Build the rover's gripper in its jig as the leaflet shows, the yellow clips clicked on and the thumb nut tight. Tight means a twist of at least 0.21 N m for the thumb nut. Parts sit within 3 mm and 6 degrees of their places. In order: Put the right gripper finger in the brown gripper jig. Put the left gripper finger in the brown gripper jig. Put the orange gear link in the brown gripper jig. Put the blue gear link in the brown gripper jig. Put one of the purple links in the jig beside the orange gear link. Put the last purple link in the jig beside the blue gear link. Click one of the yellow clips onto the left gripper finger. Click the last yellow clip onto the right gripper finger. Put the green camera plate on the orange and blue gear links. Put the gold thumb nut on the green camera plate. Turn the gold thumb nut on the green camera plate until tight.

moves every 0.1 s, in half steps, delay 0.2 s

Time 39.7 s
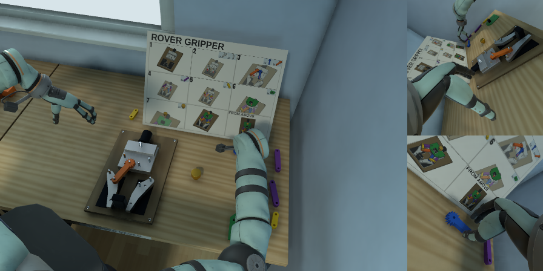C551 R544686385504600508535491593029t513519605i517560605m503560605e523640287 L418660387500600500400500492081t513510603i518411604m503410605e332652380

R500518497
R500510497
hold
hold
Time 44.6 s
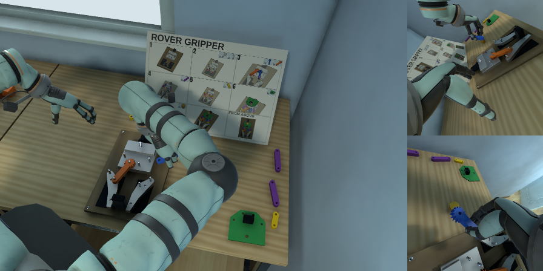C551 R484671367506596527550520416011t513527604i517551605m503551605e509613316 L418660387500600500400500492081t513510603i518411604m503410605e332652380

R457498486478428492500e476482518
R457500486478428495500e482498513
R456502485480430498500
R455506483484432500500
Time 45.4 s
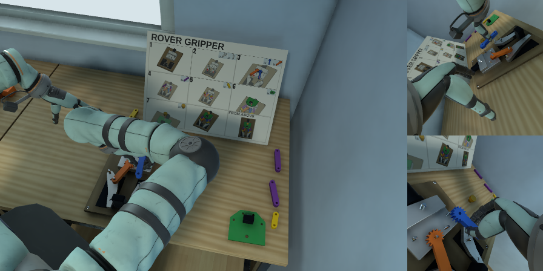C551 R465673361500600501600500503011t513527604i517551605m503551605e502612322 L418660387500600500400500492081t513510603i518411604m503410605e332652380

R499520498
hold
hold
hold
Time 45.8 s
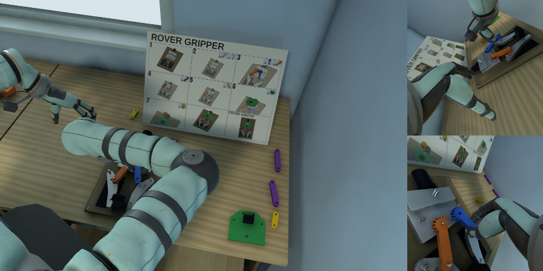C551 R463678360500600500599500517011t513527604i517551605m503551605e502619321 L418660387500600500400500492081t513510603i518411604m503410605e332652380

hold
hold
R503498497
hold
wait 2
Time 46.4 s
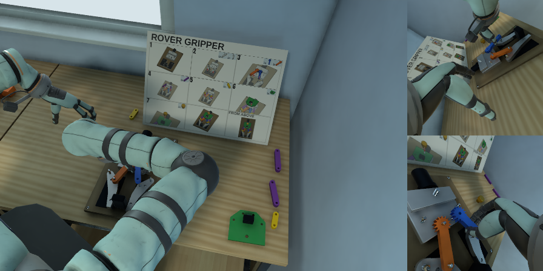C551 R463678360500600500599500516011t513527604i517551605m503551605e503620320 L418660387500600500400500492081t513510603i518411604m503410605e332652380

R500496494503498500500
R499498493506496500500
R500500494506498500500
R500504497
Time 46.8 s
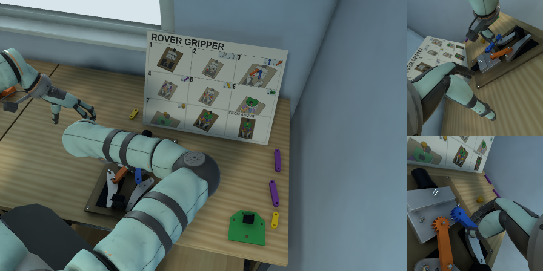C551 R464678360500600501598500517011t513527604i517551605m503551605e503620320 L418660387500600500400500492081t513510603i518411604m503410605e332652380

R500506497
R500508497e499522493
R500510497
R500514497
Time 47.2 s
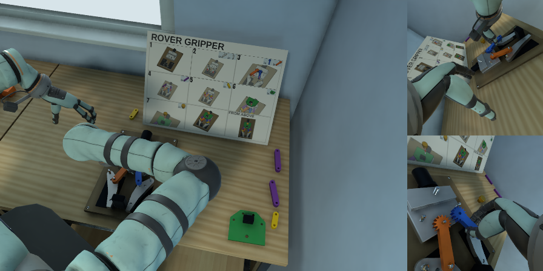C551 R464680360500600503598499518011t513527604i517551605m503551605e503622319 L418660387500600500400500492081t513510603i518411604m503410605e332652380

R500516497
R500514497
R500506497
hold
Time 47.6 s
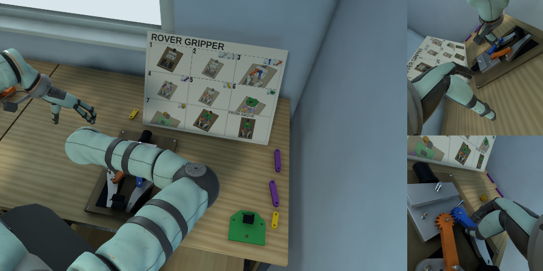C551 R464683360500600503598499518011t513527604i517551605m503551605e503626318 L418660387500600500400500492081t513510603i518411604m503410605e332652380

hold
R500498497t500508498i500494498m500497499
Rt499500500i500499500m500499500
Rt500499500i500501500m500501500
R500492497t500499500i500502500m500502500
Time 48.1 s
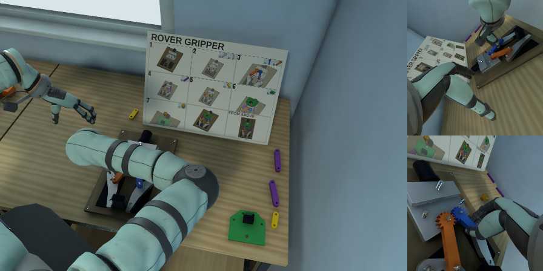C551 R464684360500600503598499518011t513527604i517551605m503551605e503628318 L418660387500600500400500492081t513510603i518411604m503410605e332652380

R500474497t500499500i500503500m500503500
R500456497t500498500i500503500m500503500
R505454496501512502500t500497500i500503500m500503500
R510462497503530500500t500497500i500503500m500503500
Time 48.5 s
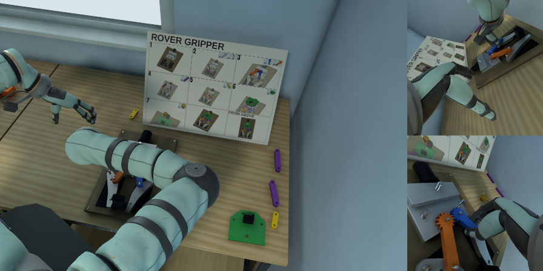C551 R464682360500600503598499518016t513525605i517553605m503553605e503625318 L418660387500600500400500492081t513510603i518411604m503410605e332652380

R521470498507548499500
R531476497511564501500
R537480495514572504500t500499500m500501500
R540484495515574506500e512472493
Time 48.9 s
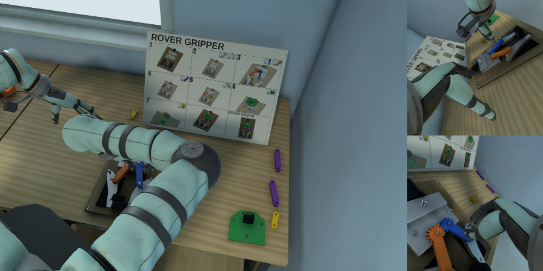C551 R466674360501600506600499496022t513522605i517557605m503557605e503612321 L418660387500600500400500492081t513510603i518411604m503410605e332652380

R540488495516574507500i501500500
R540492495518574509500
R537492495517572511500
R536492496516572513500
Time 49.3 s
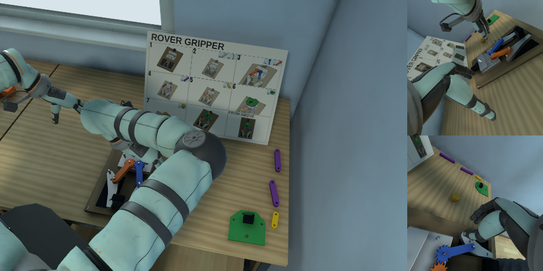C551 R475671360503598517582507444023t513521605i517557605m503557605e505604320 L418660387500600500400500492081t513510603i518411604m503410605e332652380

R536494496514572514500
R536494496514572517500
R536494496514572520500
R536494496511572519500
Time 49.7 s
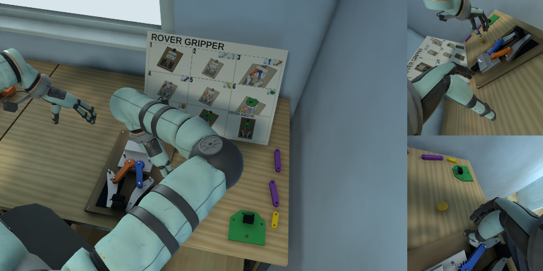C551 R483670359507596527538522410023t513521605i518557605m503557605e512602315 L418660387500600500400500492081t513510603i518411604m503410605e332652380

R535496494510570521500
R534496497510572521500
R534496497507572520500
R536494496507572520500
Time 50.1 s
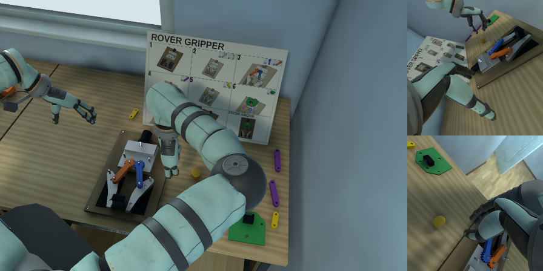C551 R491669359509595531481532407023t513521605i518557605m503557605e520603306 L418660387500600500400500492081t513510603i518411604m503410605e332652380

R536494496507572520500
R534496497505572522500
R536496499507572520500
R537496497507572518500
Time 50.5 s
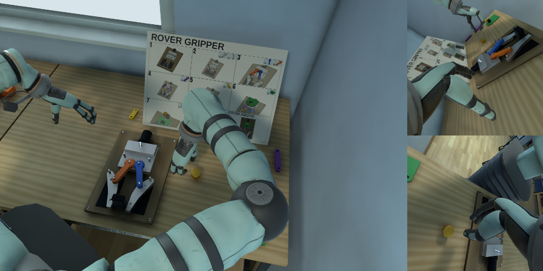C551 R499669359512595530430529435023t513521605i518557605m503557605e527606295 L418660387500600500400500492081t513510603i518411604m503410605e332652380

R536496496507572518500
R536496499508572519500e520502444
R537496497511572519500e518500443
R539496496511572517500e515500440
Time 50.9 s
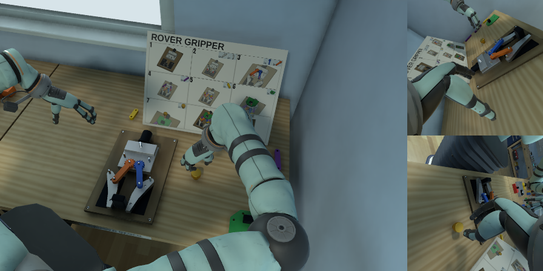C551 R507669359514595527403519484023t513521605i518557605m503557605e533608283 L418660387500600500400500492081t513510603i518411604m503410605e332652380

R539496496514570517500e512498443
R539498496514570517500
R540496498514568517500
R537496497516562516500
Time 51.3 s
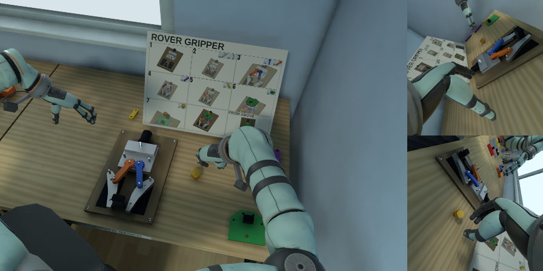C551 R516668359516595527408504540023t513521605i518557605m503557605e536607270 L418660387500600500400500492081t513510603i518411604m503410605e332652380

R529496497513548512500
R519496497509532508500
R509496498505516503500
R502498499
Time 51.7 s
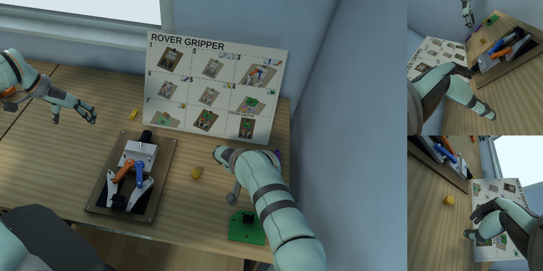C551 R524668359517594528436489576023t513521605i518557605m503557605e537605261 L418660387500600500400500492081t513510603i518411604m503410605e332652380

hold
hold
hold
hold
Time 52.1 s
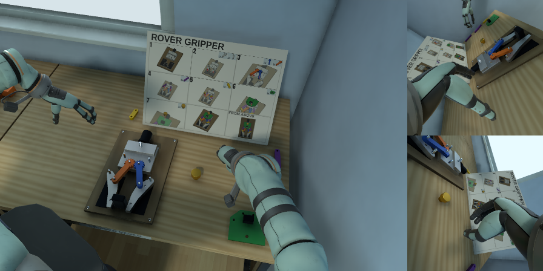C551 R526668359518594529442486580023t513521605i518557605m503557605e537604260 L418660387500600500400500492081t513510603i518411604m503410605e332652380

hold
R496498498
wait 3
R512500505504518505500t500497500i500503500m500503500
R525504511508536509500
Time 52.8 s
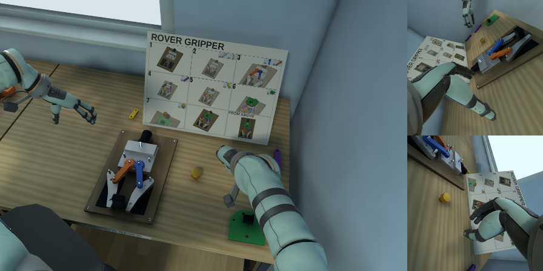C551 R525668359518594529442486580023t513521605i518557605m503557605e537604260 L418660387500600500400500492081t513510603i518411604m503410605e332652380

R530506514509546514500e500512503
R531506515510554515500
R535508517513562515500
R541508518517570517500
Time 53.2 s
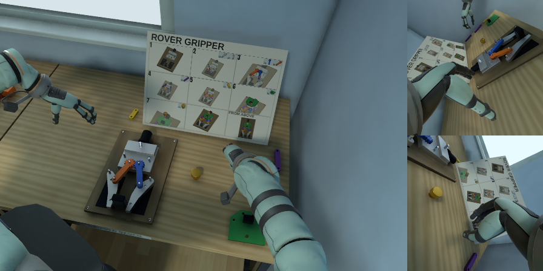C551 R530670361518594529463480590029t512519605i518560605m503560605e537604261 L418660387500600500400500492081t513510603i518411604m503410605e332652380

R542506519518574519500
R542506519518574519500
R540508519518574519500
R538508517518574519500
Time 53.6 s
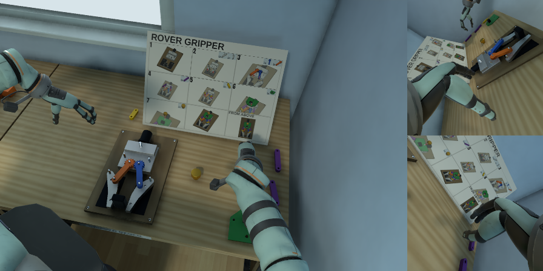C551 R538672365520594529514468594029t512518605i518560605m503560605e536622259 L418660387500600500400500492081t513510603i518411604m503410605e332652379

R538508517518574519500e473562549
R538508517518574519500e469554560
R538506517518574519500e463550568
R541506518517574520500e458540575
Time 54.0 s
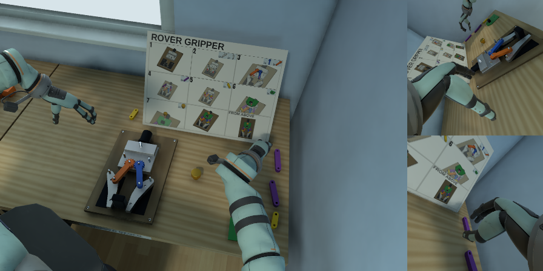C551 R548674370521593530565464567029t512518605i518560605m503560605e531637266 L418660387500600500400500492081t513510603i518411604m503410605e332652380

R540508519517570520500e456528579
R538508517515566518500e456514581
R533508514512556514500e463502573
R525506511509540511500
